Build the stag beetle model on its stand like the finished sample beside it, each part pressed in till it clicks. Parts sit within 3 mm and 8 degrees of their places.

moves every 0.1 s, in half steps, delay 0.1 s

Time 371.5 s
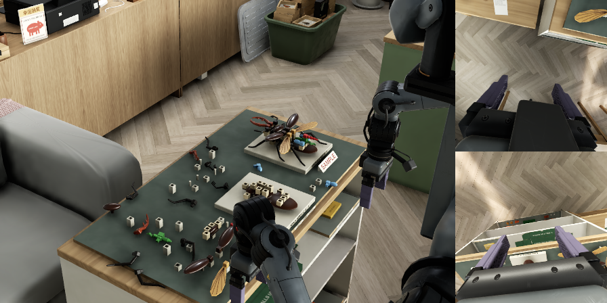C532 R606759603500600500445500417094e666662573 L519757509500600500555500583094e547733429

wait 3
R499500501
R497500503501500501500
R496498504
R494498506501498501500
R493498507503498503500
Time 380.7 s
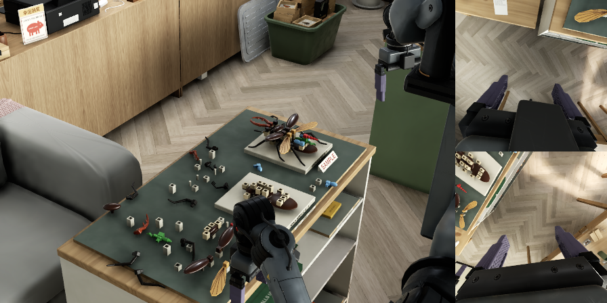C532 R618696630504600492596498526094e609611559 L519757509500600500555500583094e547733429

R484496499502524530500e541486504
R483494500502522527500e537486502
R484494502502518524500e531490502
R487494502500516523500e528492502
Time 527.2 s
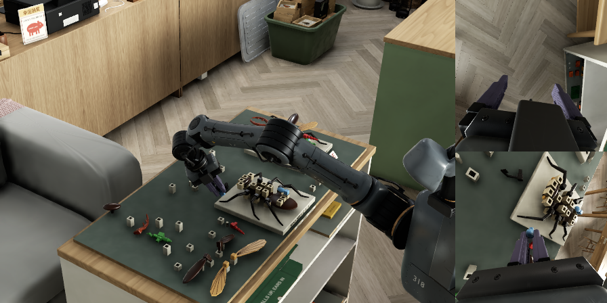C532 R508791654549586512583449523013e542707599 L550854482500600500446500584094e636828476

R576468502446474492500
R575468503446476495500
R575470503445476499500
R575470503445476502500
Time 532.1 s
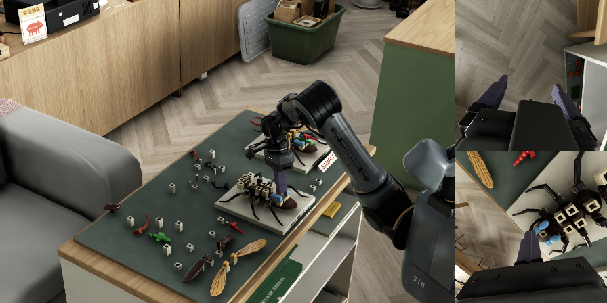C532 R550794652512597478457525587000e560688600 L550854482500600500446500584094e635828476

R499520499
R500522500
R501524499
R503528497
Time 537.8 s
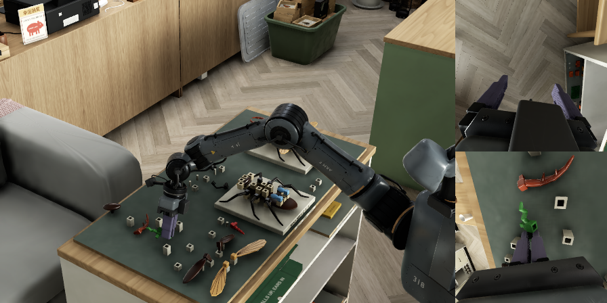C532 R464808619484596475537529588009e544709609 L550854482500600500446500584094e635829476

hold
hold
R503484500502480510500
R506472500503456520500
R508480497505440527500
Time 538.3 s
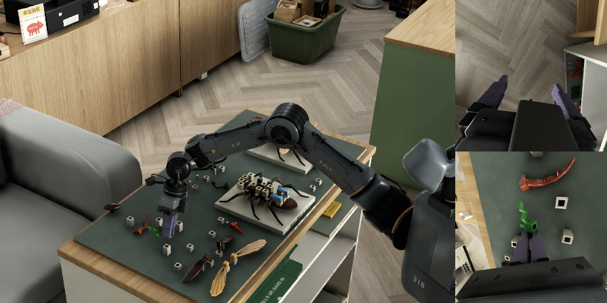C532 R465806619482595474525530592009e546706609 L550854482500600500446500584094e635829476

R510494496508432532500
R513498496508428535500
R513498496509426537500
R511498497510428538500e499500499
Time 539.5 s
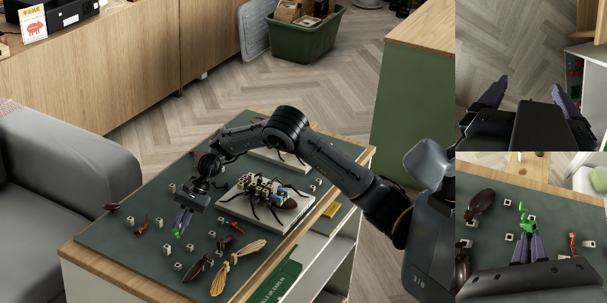C532 R472803616457577453410460517009e543707604 L550854482500600500446500584094e636828476

R513498496526442553500e510498527
R510498496528444555500e519494538
R513498496528446552500e518498539
R511508497523454545500e512506537
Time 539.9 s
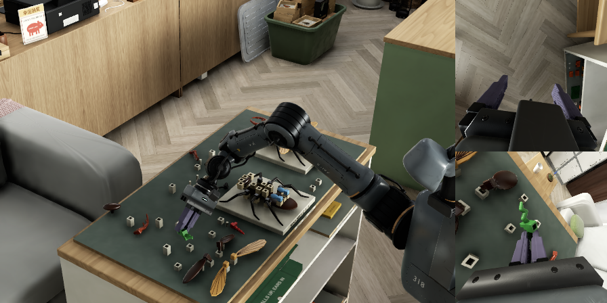C532 R475802615449567446436429471009e546707611 L550854482500600500446500584094e636828476

R508518497518466537500e500518528
R504514499510480521500e496514513
R501506499
hold
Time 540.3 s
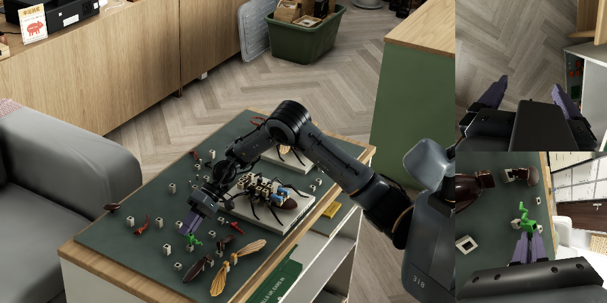C532 R476805615447562442461422452009e546709615 L550854482500600500446500584094e636828476

hold
R497504500
R496508499
R497512500500498500500
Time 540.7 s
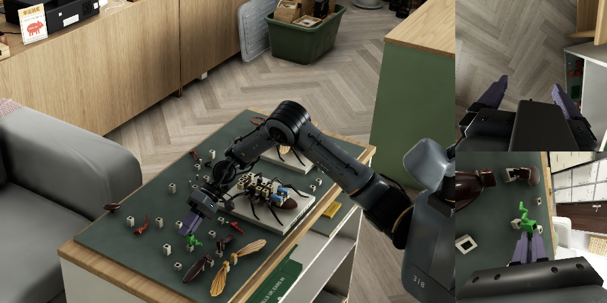C532 R476805615447562442461422451009e546710615 L550854482500600500446500584094e636828476

R500512500
R501514501
R500514500
hold
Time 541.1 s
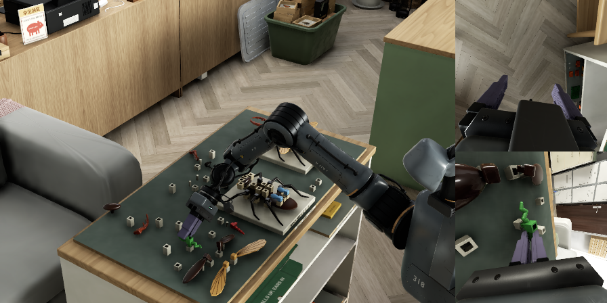C532 R476808615448562442461422451009e545712616 L550854482500600500446500584094e636828476

hold
R500500500
hold
R500500500500500500510
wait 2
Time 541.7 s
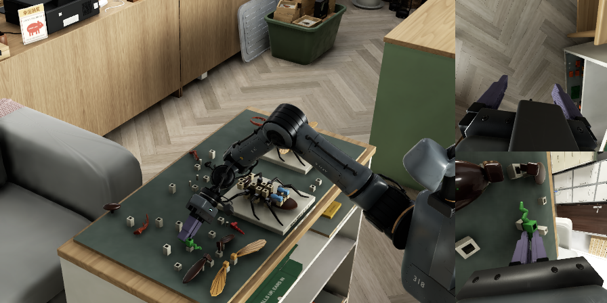C532 R476809615448562442461422451009e545713616 L550854482500600500446500584094e636828476

hold
hold
hold
R503498503
R513484515
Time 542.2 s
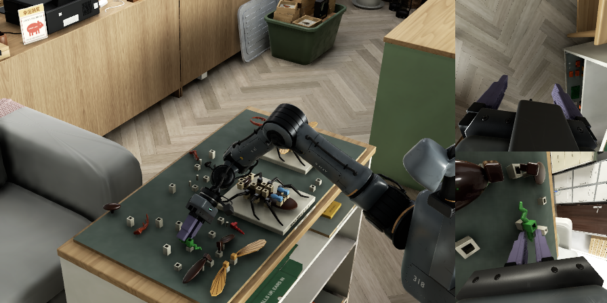C532 R476809615448562442461422451019e545712616 L550854482500600500446500584094e636828476

R523464525499500499505e524474512
R519448521500504497500e531460502
R510442510503508494500e525452477
R501460499505522486500e513450446
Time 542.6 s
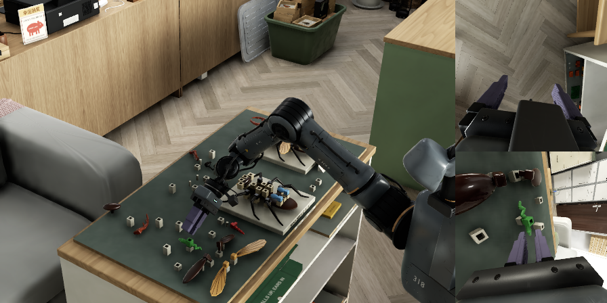C532 R480800619447563443459422452019e550705615 L551854483500600500446500584094e636828476

R496486493510536476500e507452421
R494502492512544470500e504458407
R496506490512546470500
R497504492512548470500
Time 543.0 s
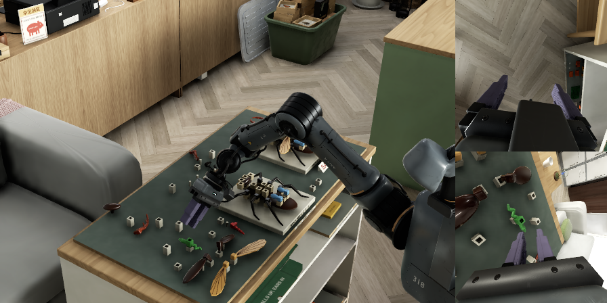C532 R479797617447576463434436462024e551695596 L550854482500600500446500584094e635828476

R498504493514548469500
R500504492514546469500
R500504492512548470500e503498425
R503504491512548470500
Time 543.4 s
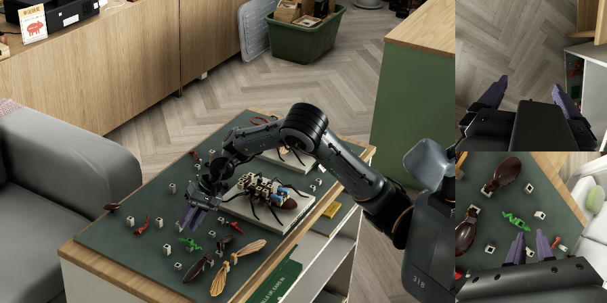C532 R479798616458590489411457485024e552694577 L550854482500600500446500584094e636828476

R503502491512548470500
R504502490512548470500
R503500489512548467500
R504500487512546467500
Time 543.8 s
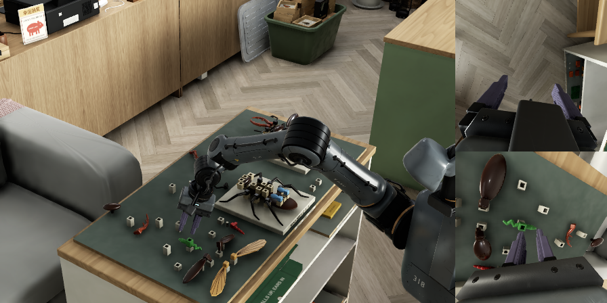C532 R480798614480597509404478516024e550697567 L550854482500600500446500584094e636828476

R505500489512546470500
R505500489512548470500
R504500487511544472500
R503498491508526483500
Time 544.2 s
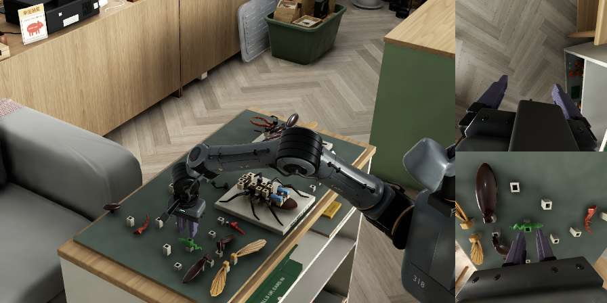C532 R480798611508598520413497549024e545702568 L550854482500600500446500584094e636828476

R501500499503510494500
hold
hold
R503514503501498501500
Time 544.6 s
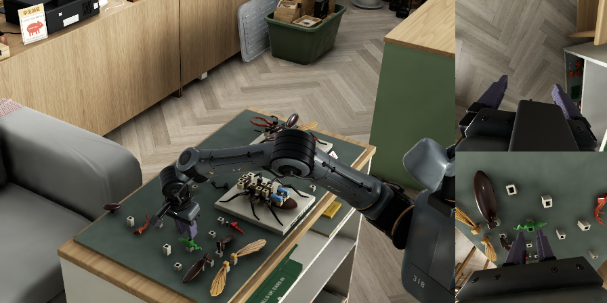C532 R481798610515596522417501556024e544703569 L550854482500600500446500584094e636828476

R506530506503498503500e498506493
R507534507e496508496
R507530507
R504522507
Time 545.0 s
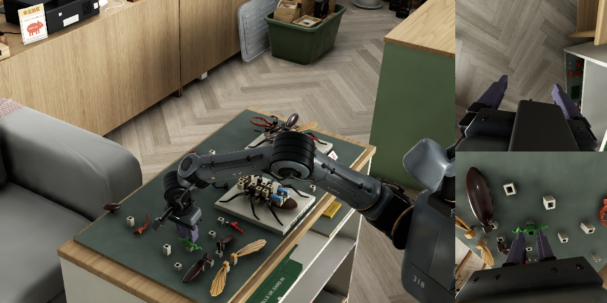C532 R482803611514596523417499555024e544704568 L550854482500600500446500584094e636828476

R501514504
hold
hold
R500500500500500500476
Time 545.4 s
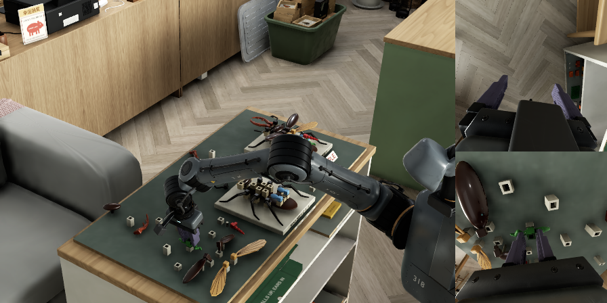C532 R482807612514596523417499555024e543706568 L550854482500600500446500584094e636828476

hold
hold
hold
hold
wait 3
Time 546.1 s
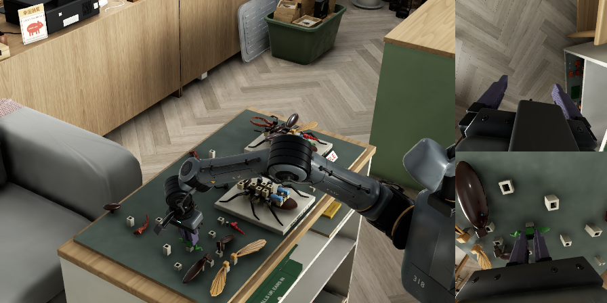C532 R482807612514596523417499555015e543706568 L550854482500600500446500584094e636828476

R499498499
R499492499
R500484500
R500476500
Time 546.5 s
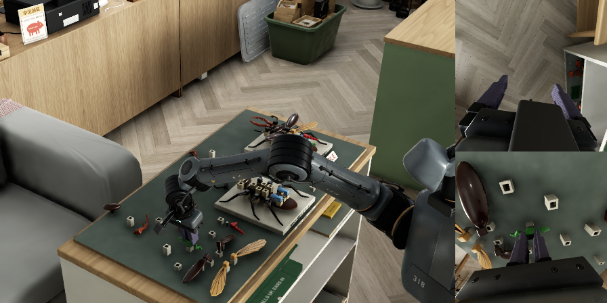C532 R482805612514596523417499555015e543705568 L550854482500600500446500584094e636828476

R500472500
R500482500
R500494500
hold
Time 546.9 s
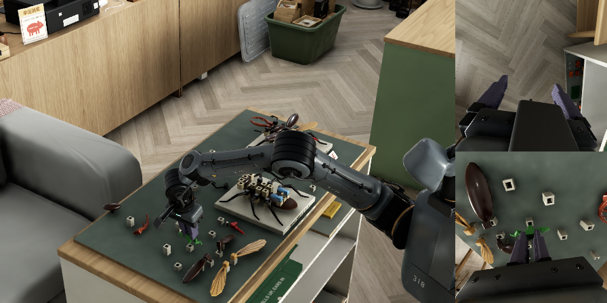C532 R482801612514596523417499555015e545703568 L550854482500600500446500584094e636828476

hold
R530484521
R563470541
R583472555
R593480562499500499500e534466497
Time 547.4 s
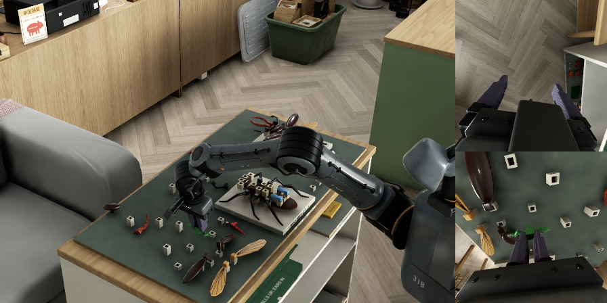C532 R494797620513596523416499555015e550698565 L550854482500600500446500584094e636828476

R597480564
R597480564499500499500
R596482562
R594482564499502496500e518482507
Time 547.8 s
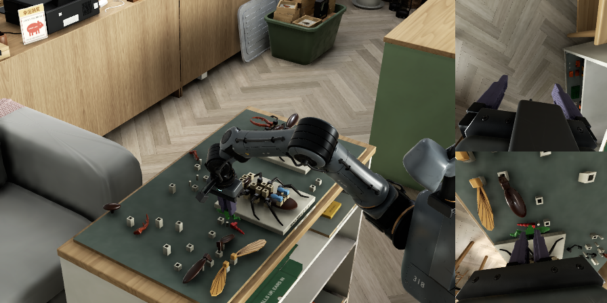C532 R515793634514597522416500555015e556692565 L550854482500600500446500584094e635828476

R594480564e517482514
R596482565e512486514
R597482564499500499500e507488515
R596482562e506490523
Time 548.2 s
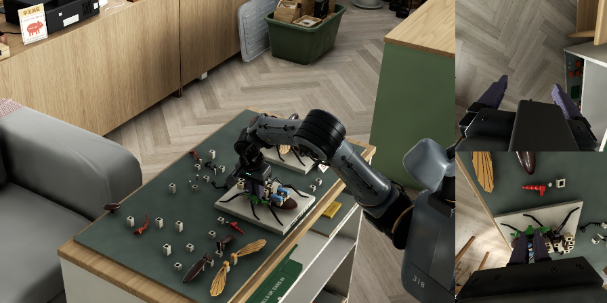C532 R536788648515597520417501556015e559689568 L550854482500600500446500584094e636828476

R589488558e503494525
R577498553500500497500e498498528
R550522535
R521542515
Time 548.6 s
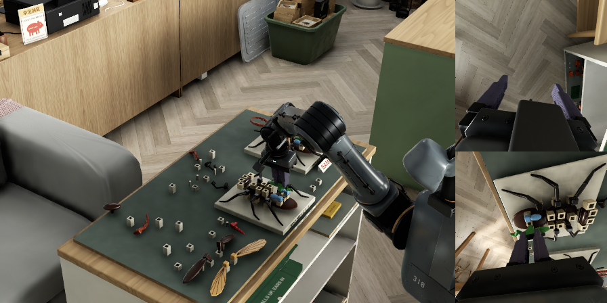C532 R553789659516597520417503555015e558688575 L550854482500600500446500584094e636828476

R506530503
R501510499
hold
hold
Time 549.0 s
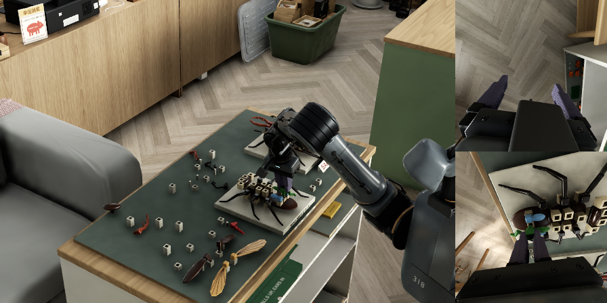C532 R553793659516597520417503555015e556690576 L550854482500600500446500584094e635828476

R499504501
R497510503501502499500
R499512501
R500512500500500500500
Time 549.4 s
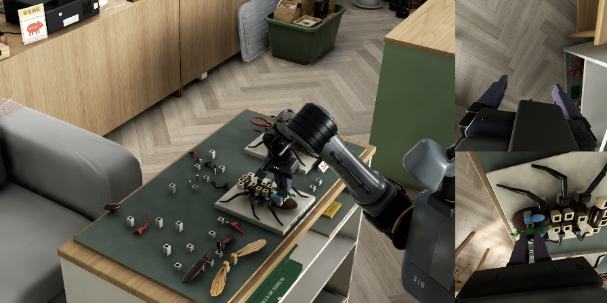C532 R553795660517596520417503556015e555691577 L550854482500600500446500584094e635828476

R500512500
R500514500
R501524501
R503534503499500501500
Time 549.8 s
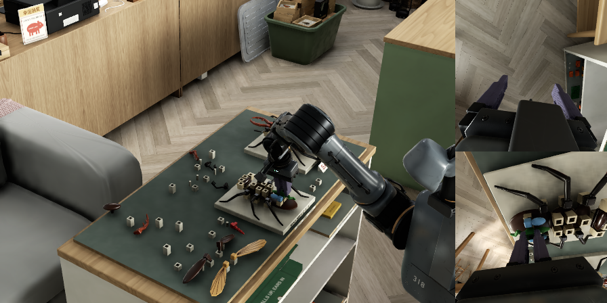C532 R553797660517596520417503556015e554692578 L550854482500600500446500584094e636828476

R501532504
R500530503
R501516501
R500502500e503498500
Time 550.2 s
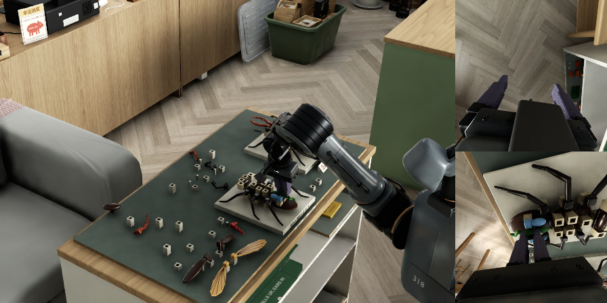C532 R553797660517597520417503556015e554692578 L550854482500600500446500584094e636828476

R499498501501500499500e504496499
R499496501e503496500
Re501496499
hold
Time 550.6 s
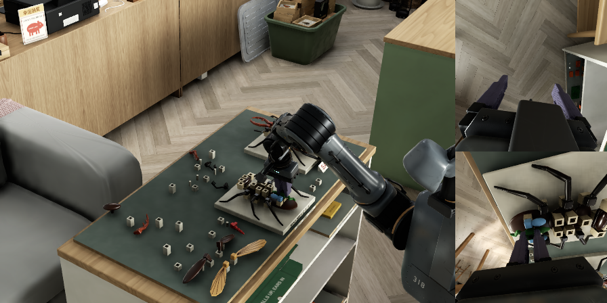C532 R553797660517596520417502556015e554691578 L550854482500600500446500584094e635829476

hold
R499498501
R499500501500500500510
R500500500499500499509
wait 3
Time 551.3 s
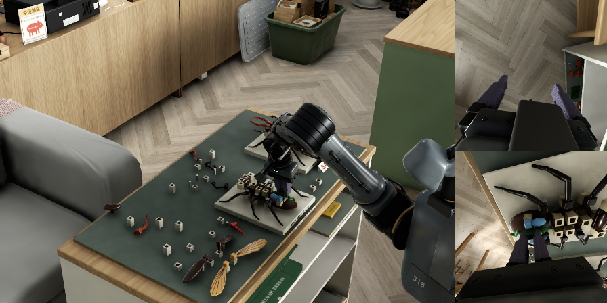C532 R553797660517596520417502556025e554691578 L550854482500600500446500584094e635828476

R500502500
R499498499
R494476494500498500500
R486458486503490500495
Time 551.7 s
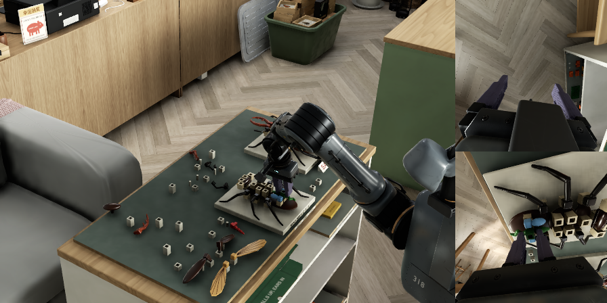C532 R553796659517597520417503556024e555691577 L550854482500600500446500584094e635828476

R467470474513466501500
R451492461521442501500
R441506451524430501500e505528397
R437510450524424501500e513528406
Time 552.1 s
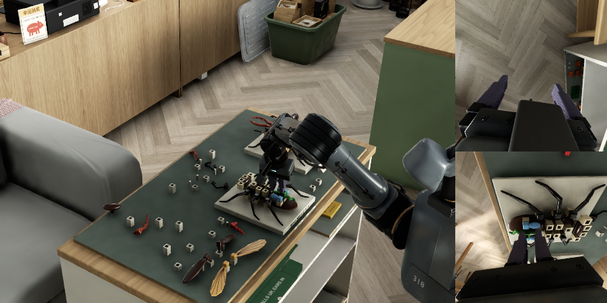C532 R544791653508593535404498527019e557694558 L550854482500600500446500584094e635828476

R434510453525422502500e514532414
R433510452525422502500e516534421
R433510446525422502500e519530435
R436510446525424502500e515526450
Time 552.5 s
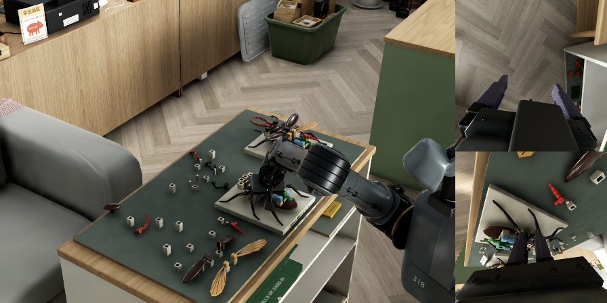C532 R530794642481585549405497468019e560701540 L550854482500600500446500584094e635828476

R443518453523434502500e504524467
R454528461518446501500
R474544478510468501500
R490554493503488500500
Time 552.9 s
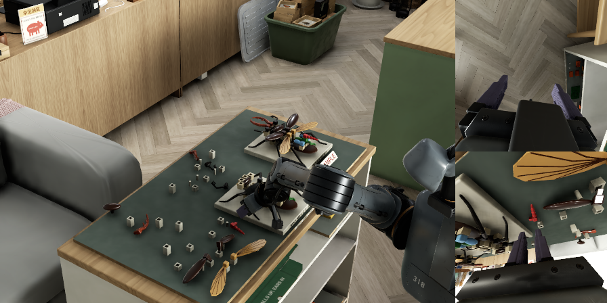C532 R519799632457577547430504429019e558708535 L550854482500600500446500584094e635828476

R499538499
hold
R500502500
hold
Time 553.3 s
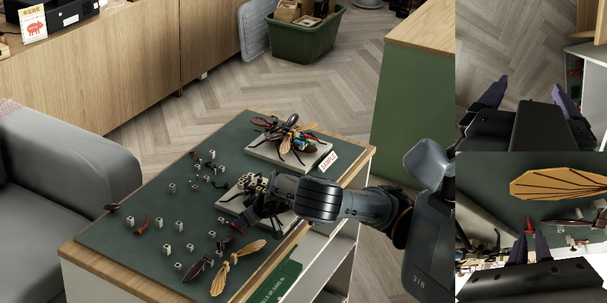C532 R518805631456577547431505427019e555711535 L550854482500600500446500584094e635828476

hold
R499502504491504497500
R496506507484508493500
R493510510489506495500
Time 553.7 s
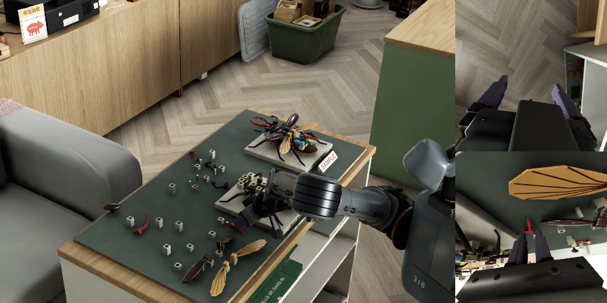C532 R518806632459580543429502429019e554709539 L550854482500600500446500584094e636828476

R490516510496502499500e483500523
R490524510
R489524511
R490518510
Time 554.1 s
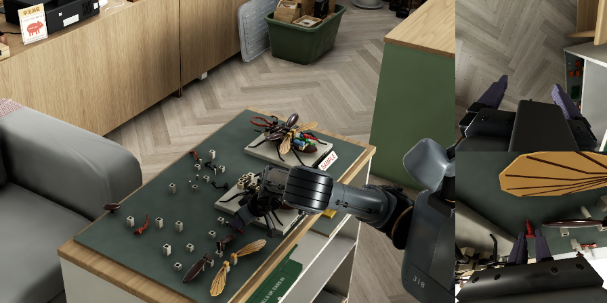C532 R515811635460582542429501430019e549711544 L550854482500600500446500584094e636828476

R493510507500500500500
hold
R500502500
R500500500500500500481
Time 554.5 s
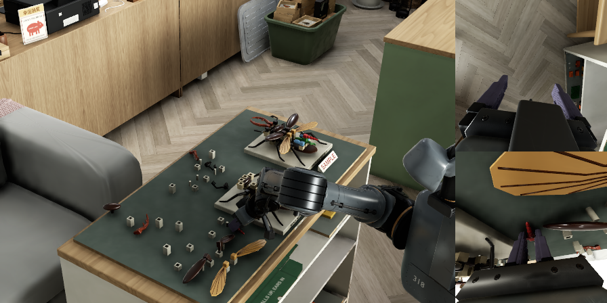C532 R515812636460582542429501430019e548712545 L550854482500600500446500584094e636828476

R500500500
hold
hold
hold
hold
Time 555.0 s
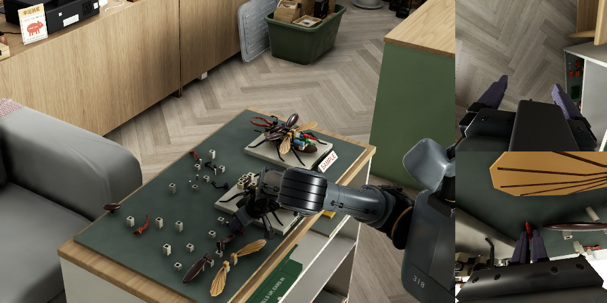C532 R515812636460582542429501430010e548712544 L550854482500600500446500584094e636828476

R500498500
R500492500
R500484500
R500476500
R500474500
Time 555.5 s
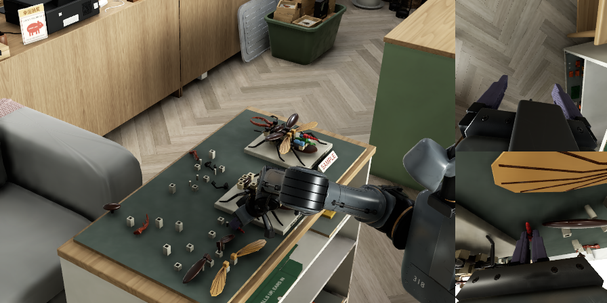C532 R515809636460582542429501430010e550710544 L550854482500600500446500584094e636828476

R500484500
hold
hold
R497464500499502501500e523472500
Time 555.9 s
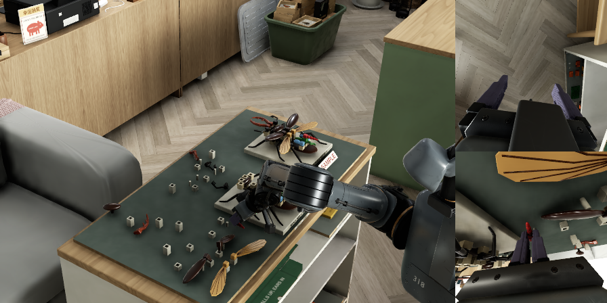C532 R515807636460582542429501430010e551709544 L550854482500600500446500584094e636828476

R493434502493508507500e538452504
R480450509483526520500e523460519
R468484516472542534500e498476537
R458502518467550543500e485486547
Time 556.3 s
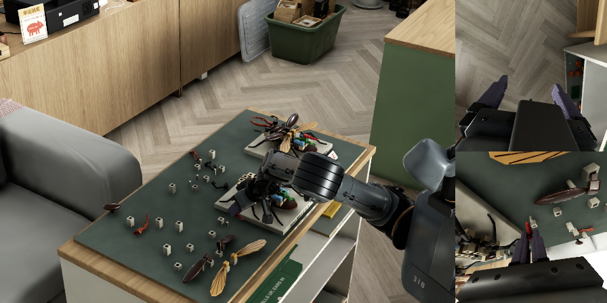C532 R511797637457581540420487441010e555701548 L550854482500600500446500584094e636828476

R454508519463554547500e482488553
R454510519458554546500
R456512519455552546500
R454512519454552545500e485492564
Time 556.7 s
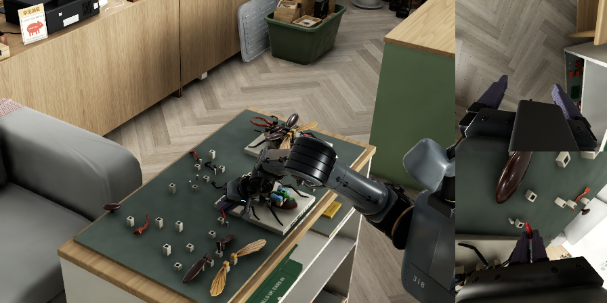C532 R502799641446576536416447486010e551699560 L550854482500600500446500584094e636828476

R454512519453552543500e488490567
R455510518450550543500
R455510518447548543500
R456510519445546542500e496496582
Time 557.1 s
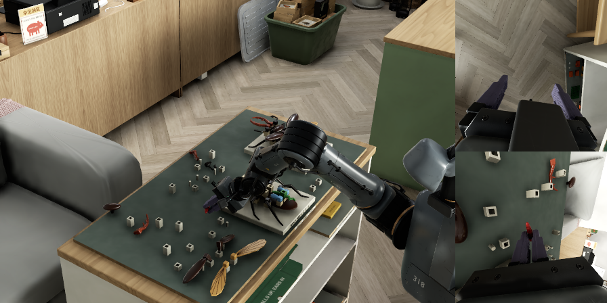C532 R491802645435569532443428539010e548697575 L550854482500600500446500584094e636828476

R455510518444544540500e501496588
R455510518443542539500e503500589
R455510518438540538500e504506590
R455510518437540536500e510512593
